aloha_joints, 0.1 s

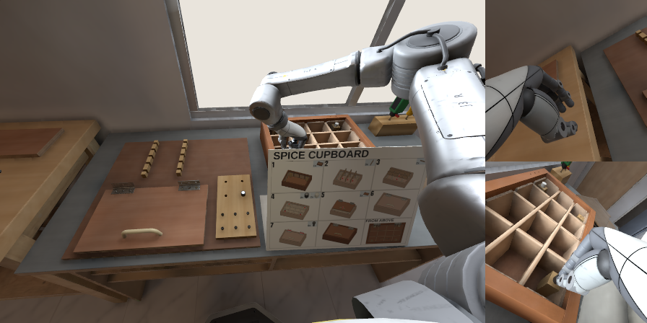R joints 92 55 -101 90 -97 98 -31, 594 -296 107, 0 0 -100, -13 -99 0, 0, tips 17 43 134, 18 55 136, 6 47 80, -11 43 71. L joints 11 79 3 117 66 -77 34, 567 531 222, 0 0 -100, -100 -8 0, 24, tips 15 -30 134, 26 -70 135, 6 -70 136, -11 -44 71. Torso joints 685. Base. Head -13 46. Camera 134 -17 584, 67 -16 -72, -23 -97 0
[0.196, 1.377, 0.057, 2.037, 1.145, -1.336, 0.598, 0.23, 0.015, -0.030, 0.134, 0.026, -0.070, 0.135, 0.006, -0.070, 0.136, -0.011, -0.044, 0.071, 1.600, 0.955, -1.766, 1.567, -1.695, 1.709, -0.541, 0.00, 0.017, 0.043, 0.134, 0.018, 0.055, 0.136, 0.006, 0.047, 0.080, -0.011, 0.043, 0.071, 0.685, 0.000, 0.000, 0.000, -0.228, 0.802]

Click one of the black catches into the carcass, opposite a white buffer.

[0.199, 1.376, 0.054, 2.035, 1.144, -1.337, 0.598, 0.23, 0.015, -0.030, 0.134, 0.026, -0.070, 0.136, 0.006, -0.070, 0.136, -0.011, -0.044, 0.071, 1.586, 0.946, -1.769, 1.559, -1.702, 1.699, -0.537, 0.00, 0.018, 0.048, 0.133, 0.019, 0.050, 0.135, 0.007, 0.047, 0.076, -0.011, 0.043, 0.068, 0.684, 0.000, 0.000, 0.000, -0.227, 0.802]
